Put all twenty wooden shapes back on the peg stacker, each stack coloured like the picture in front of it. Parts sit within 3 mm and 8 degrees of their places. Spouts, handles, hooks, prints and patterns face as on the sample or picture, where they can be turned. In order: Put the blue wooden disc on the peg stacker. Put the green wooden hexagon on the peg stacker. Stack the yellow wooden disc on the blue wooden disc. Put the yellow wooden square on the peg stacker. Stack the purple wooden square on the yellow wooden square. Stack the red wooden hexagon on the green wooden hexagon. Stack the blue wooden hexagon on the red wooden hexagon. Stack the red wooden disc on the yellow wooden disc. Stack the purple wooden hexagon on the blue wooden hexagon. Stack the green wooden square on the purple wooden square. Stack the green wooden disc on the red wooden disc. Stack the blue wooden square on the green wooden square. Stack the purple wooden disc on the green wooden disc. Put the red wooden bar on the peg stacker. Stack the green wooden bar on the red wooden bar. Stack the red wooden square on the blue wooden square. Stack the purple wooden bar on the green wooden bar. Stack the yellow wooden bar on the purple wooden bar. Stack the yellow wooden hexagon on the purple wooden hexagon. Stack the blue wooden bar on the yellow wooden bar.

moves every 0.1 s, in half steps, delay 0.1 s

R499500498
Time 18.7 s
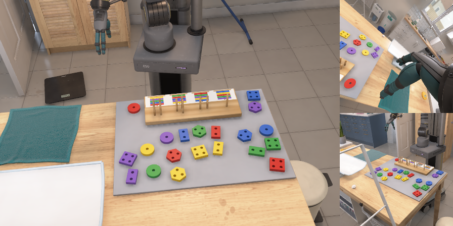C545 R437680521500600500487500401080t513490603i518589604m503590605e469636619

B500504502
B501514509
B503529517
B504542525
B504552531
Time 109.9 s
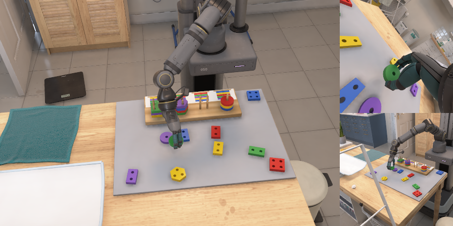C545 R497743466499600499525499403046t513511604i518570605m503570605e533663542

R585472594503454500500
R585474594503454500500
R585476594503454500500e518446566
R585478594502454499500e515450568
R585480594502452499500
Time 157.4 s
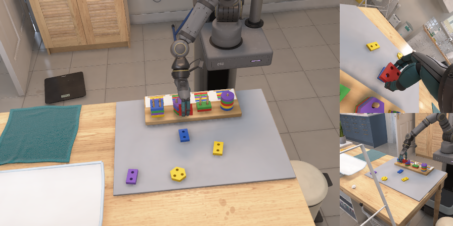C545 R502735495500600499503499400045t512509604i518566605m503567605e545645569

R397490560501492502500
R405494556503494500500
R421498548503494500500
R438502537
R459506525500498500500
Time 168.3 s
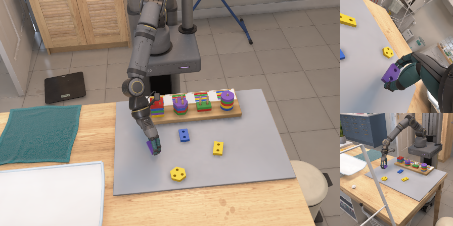C545 R477745461500600500544500410051t513508605i518571606m504572605e479657548

R558478574502452499500
R558480574502452499500
R559480571500454500500
R559480571500454500500
R559482571502454499500
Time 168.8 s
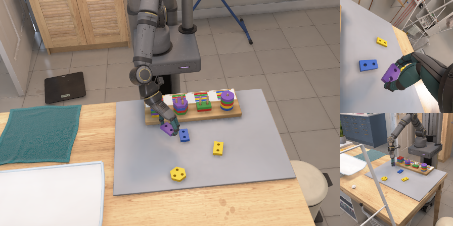C545 R490740477500600500573500432051t513508605i518571606m504572605e478649557

R560482573503454500500
R560484573503454500500
R560484573502454499500
R557484572502454499500
R559484571500454500500
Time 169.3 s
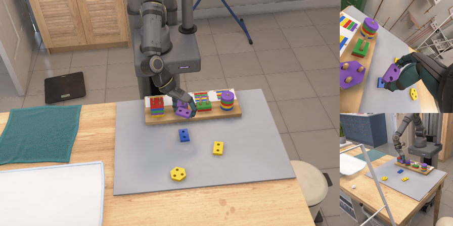C545 R504736494500600500592500462051t513508605i518571606m504572605e479643564

R559486571500454500500
R558490569502456499500
R551492564502460499500
R544496554503466500500e515496514
R535500541500472500500e514498509
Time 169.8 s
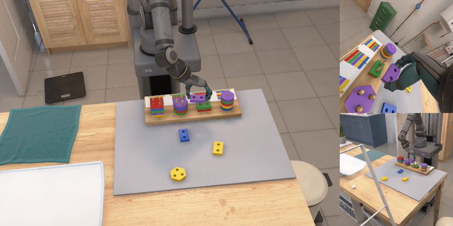C545 R517734509500600500600500495051t513508605i518571606m504572605e481641569

R523504528500480500500
R512506516500488500500
R505504506
hold
hold
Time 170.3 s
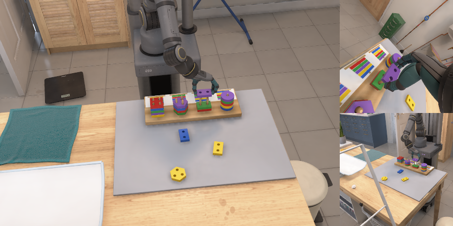C545 R523734516500600500600500510051t513508605i518571606m504572605e483640570

hold
R499502498502498499500
R500506497503498498500
R500512497
R499518498
R499524498
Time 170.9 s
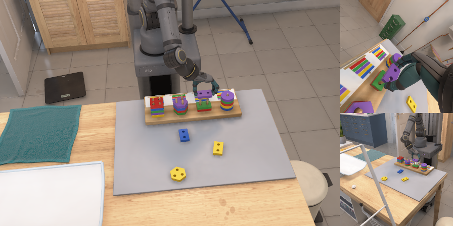C545 R523736515501600502599499511051t513508605i518571606m504572605e483641569

R499526498
R499532498
R500536500
R498538501
R498534501
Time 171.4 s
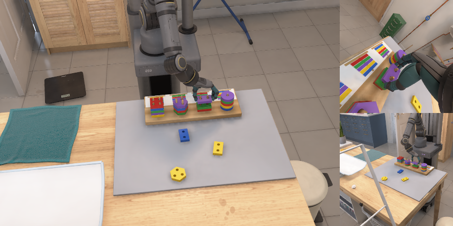C545 R523743515501600502599499511051t513507605i518571606m504571605e484643565

R499524498
R499516498
hold
hold
hold
Rt500507500i500495500m500498500
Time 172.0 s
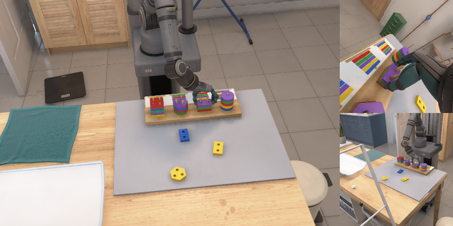C545 R523747515501600502599499511052t513507605i518572606m504572606e485645562

R498500501t501500500i500500501m500499500
Rt500499500i500501500m500501500
R500498500t500498500i500502500m500502500
R499490498t500498500m500503500
R499478498498500501500t500498500i500503500m500503500
R499454498t500496500i500504500m500504500
R502436489498502501500
R510448453498508501500
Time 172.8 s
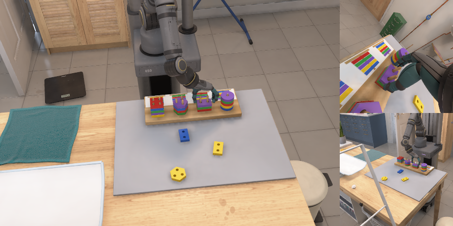C545 R523744515500600501599500511059t513504605i518575606m504575606e484644565

R517478414498514501500
R522510388500516500500
R524526379500518500500
R525536381500518500500e530574426
R525540381499520498500
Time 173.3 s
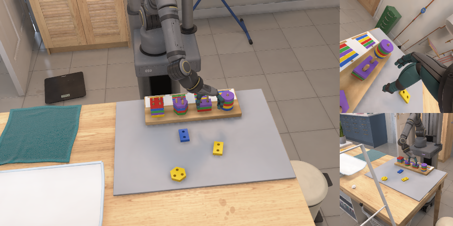C545 R527739498499600501600501502063t513501605i518577606m504577606e487649557

R524544386497520500500
R521546396497518500500
R517544414497514500500
R514540431499512498500
R509534454499510498500
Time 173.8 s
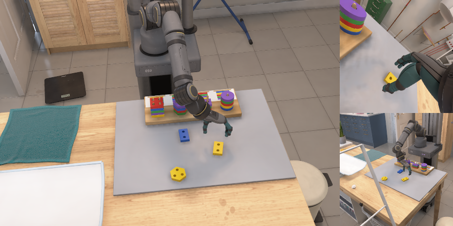C545 R531749474499600501599501488063t513501605i518577606m504577606e492669543

R504526472
R501516487
hold
hold
hold
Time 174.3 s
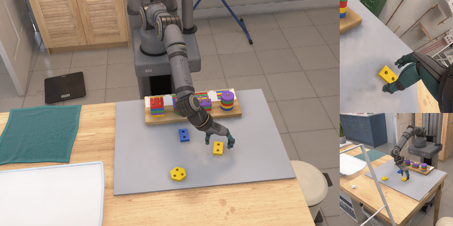C545 R533754467500600501599500484063t513501605i518577606m504577606e492678539

R500510500499502498500t500502500i500499500m500497500
R500520500t500508500i500494500m500492500
R498524501t500511500i500490500m500488500
R498520501498502501500t500511500i500490500m500488500
Rt500510500i500490500m500488500
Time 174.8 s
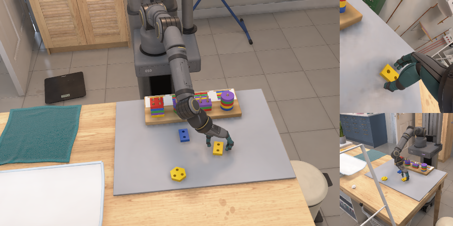C545 R533757467500600500599500483048t513509605i518570606m504569606e492679539

R500506500t500510500i500489500m500494500
Rt499509500i500494500m500494500
Rt499500500i500494500
Rt500502499i500496499m500497499
Rt501508498i499493498m500496498
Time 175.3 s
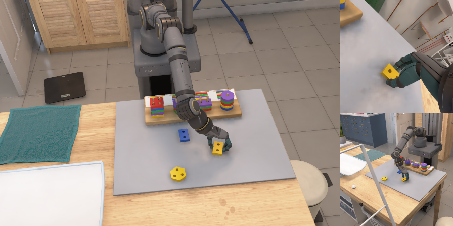C545 R533759467500600500598500482031t513516605i518560606m504560606e492680539

Rt502514497i499493498m500496498
hold
Rt501515497i500492498m500494499
Ri500491498
hold
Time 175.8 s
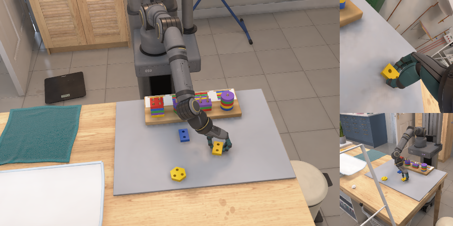C545 R533759467500600500598500482029t513517604i517559605m504559605e492680539

R497496500
R497486500
R498474501502502499500
R499462508502512499500
R497456517502522499500
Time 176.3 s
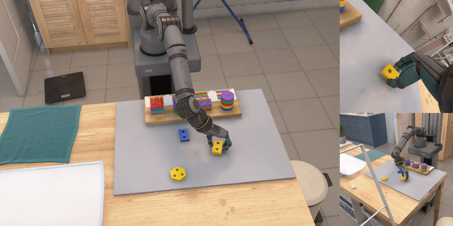C545 R533756467500600500598500481029t513517604i518559605m504559606e492679539

R492454530499532498500
R489454543500540500500e506408555
R488456551500542500500e504408564
R487458557500544500500e502416568
R485462558500544500500
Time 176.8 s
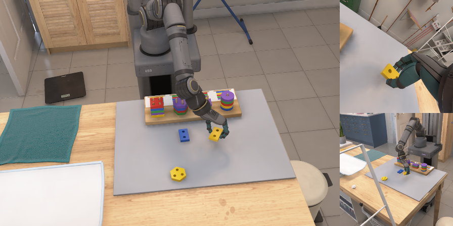C545 R531746475501600500590499456029t513517604i518559605m504559606e492661548

R485464561501544502500
R485466561503544500500
R485468561500544500500
R485470561500544500500
R486472562500542500500
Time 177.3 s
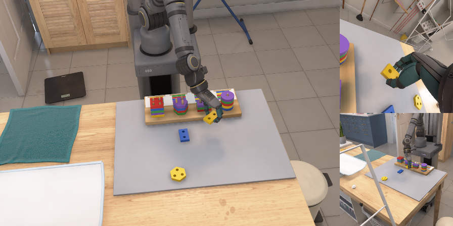C545 R528739488501600499569499428029t513517604i518559605m504559606e491646564

R484474563501542502500
R484476563501542502500
R486480559501540502500
R489486553502536499500
R489490550502534499500
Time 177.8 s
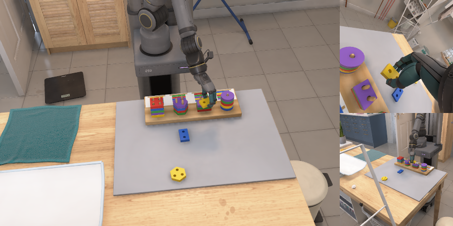C545 R525733503500600499543500410029t513517604i518559605m504559606e491638581

R488494551500534500500e527498572
R489496550501534502500e537504575
R491502541500530500500
R494506529500524500500
R496510518500518500500
